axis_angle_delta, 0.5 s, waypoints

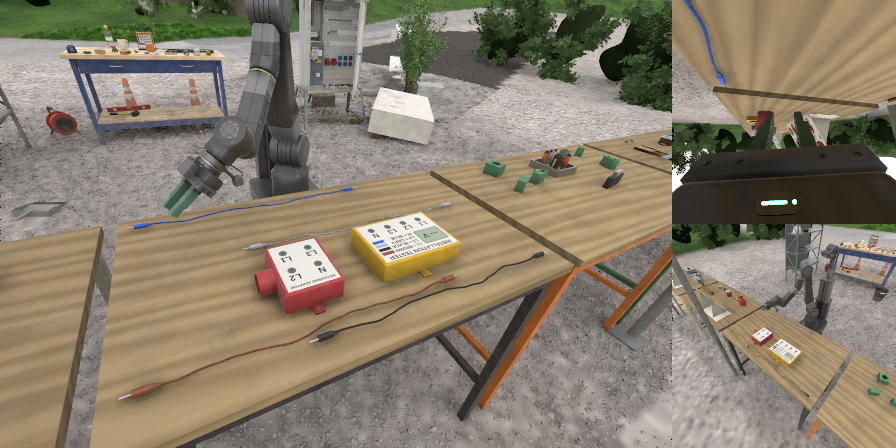R 393 -405 108, 20 -75 -63, 95 32 -7, 28. Base. Camera 1109 -349 506, -73 39 -56, 43 90 6

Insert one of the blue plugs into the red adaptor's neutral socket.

position: -11.1 -8.2 -5.7; rotation: 0.17 -0.22 -0.96 17.7
base: 0.0 0.0 0.0
